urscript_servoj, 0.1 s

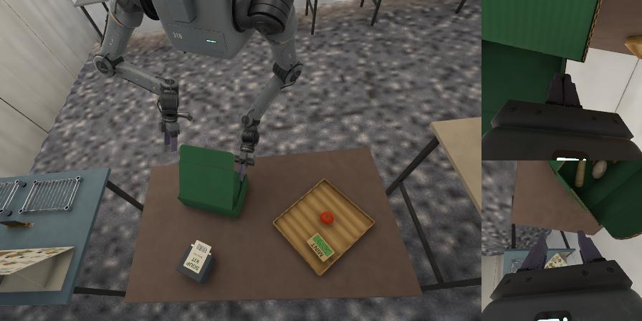R joints 26 47 -106 124 64 -71 64, 293 -166 267, 53 -2 -84, 36 91 21, 60. L joints -31 2 -31 73 45 28 21, 273 164 147, 95 15 -26, -16 99 -3, 6. Torso joints 751. Base. Camera 656 518 1107, -41 -34 -84, -44 89 -14
servoj([0.4606, 0.8146, -1.8546, 2.1714, 1.1156, -1.2316, 1.1183]) # right
rq_move(93) # right
servoj([-0.5434, 0.0338, -0.5384, 1.2758, 0.7851, 0.4868, 0.3650]) # left
rq_move(238) # left
set_torso([0.751])
set_base([0.000, 0.000, 0.0000])

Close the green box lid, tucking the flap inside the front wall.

servoj([0.4089, 0.8149, -1.6911, 2.2177, 1.0284, -1.3416, 1.2276]) # right
servoj([-0.5401, 0.0361, -0.5414, 1.2778, 0.7791, 0.4772, 0.3611]) # left
rq_move(243) # left
set_base([0.000, 0.000, -0.0001])
